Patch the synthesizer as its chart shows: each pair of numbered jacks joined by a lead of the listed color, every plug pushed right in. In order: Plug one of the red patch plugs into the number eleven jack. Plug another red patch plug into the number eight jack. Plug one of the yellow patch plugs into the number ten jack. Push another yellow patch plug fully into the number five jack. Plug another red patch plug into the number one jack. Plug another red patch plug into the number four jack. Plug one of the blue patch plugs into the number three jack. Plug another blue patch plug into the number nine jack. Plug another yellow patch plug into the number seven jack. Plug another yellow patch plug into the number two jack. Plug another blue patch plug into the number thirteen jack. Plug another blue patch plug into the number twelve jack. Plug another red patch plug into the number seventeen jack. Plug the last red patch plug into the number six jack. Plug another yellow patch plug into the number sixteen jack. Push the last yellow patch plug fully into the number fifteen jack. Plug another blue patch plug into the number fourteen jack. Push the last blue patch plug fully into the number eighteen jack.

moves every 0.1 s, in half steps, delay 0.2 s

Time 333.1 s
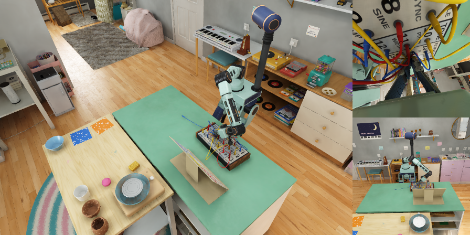C543 R550812541460572557417500444007e561713572

R500504498482500484500
R502508498
hold
hold
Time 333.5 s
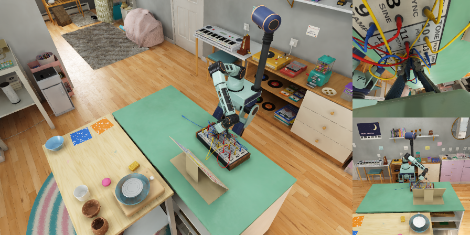C543 R549812542472587541417500443007e552703584

hold
R502512498
R502518498
R502522498
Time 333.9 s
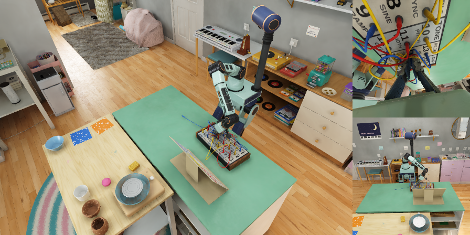C543 R549813541472587541417500444007e552704583

R500524500
hold
hold
hold
